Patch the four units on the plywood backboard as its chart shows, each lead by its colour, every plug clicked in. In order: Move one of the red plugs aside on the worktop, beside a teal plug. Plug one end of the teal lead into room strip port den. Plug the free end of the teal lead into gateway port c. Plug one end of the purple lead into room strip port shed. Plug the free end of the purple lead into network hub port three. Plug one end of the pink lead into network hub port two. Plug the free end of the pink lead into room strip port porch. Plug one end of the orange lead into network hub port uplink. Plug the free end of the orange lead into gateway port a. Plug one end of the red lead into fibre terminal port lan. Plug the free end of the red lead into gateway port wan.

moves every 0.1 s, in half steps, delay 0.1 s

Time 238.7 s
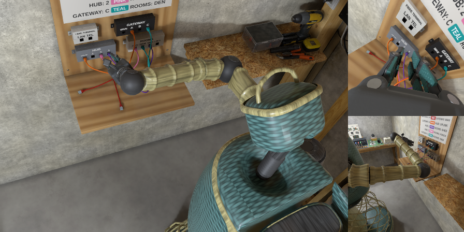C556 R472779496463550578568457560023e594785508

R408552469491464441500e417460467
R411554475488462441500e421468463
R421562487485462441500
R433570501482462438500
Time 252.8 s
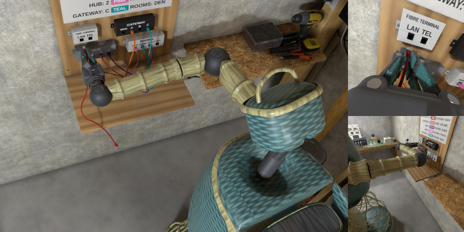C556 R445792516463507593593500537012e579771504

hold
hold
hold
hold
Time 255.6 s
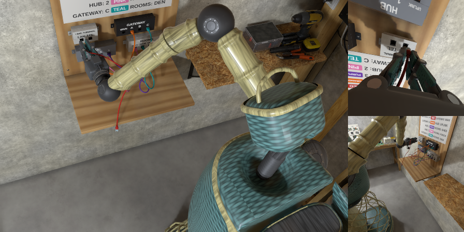C556 R447776513450496587413499450012e558691470

R501500501500500500500
hold
hold
hold
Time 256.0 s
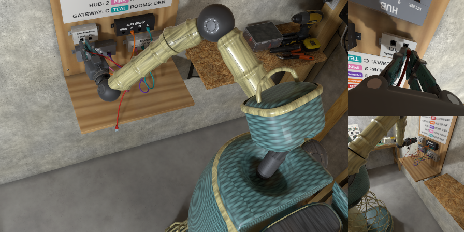C556 R447776513450496587413499450012e558691470

hold
hold
hold
hold
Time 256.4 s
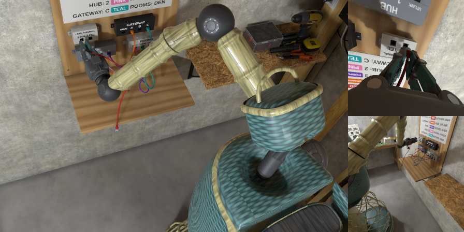C556 R447776513450496587413499450012e558691470

R498500513501500499500
R496502525504500496500
R493502525
R492500521
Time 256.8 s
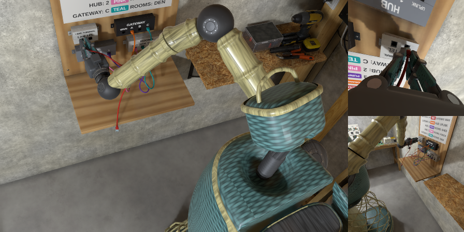C556 R446776517450495587413502450012e558692470

R493498517
R497498511
R497498505
R498496504
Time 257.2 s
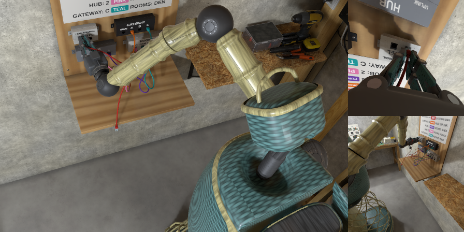C556 R445776519450495587413502450012e558693470

R498494504
R500492506
R501494504
R503494506
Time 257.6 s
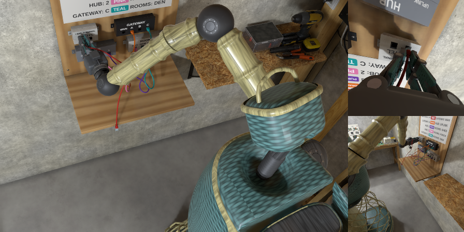C556 R445776519450496587413502450012e558692470

R505494506
R507496507
R504498507505508503500e493518507
R500500506511512506500e484536509
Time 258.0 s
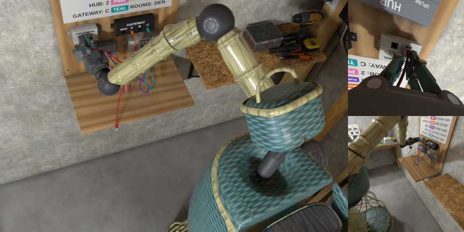C556 R445776520450495586413501450012e559692471

R497502505514514506500e478542509
R496502504512512505500e481540509
R498502504510510505500e489536512
R498502504507506502500e496530514
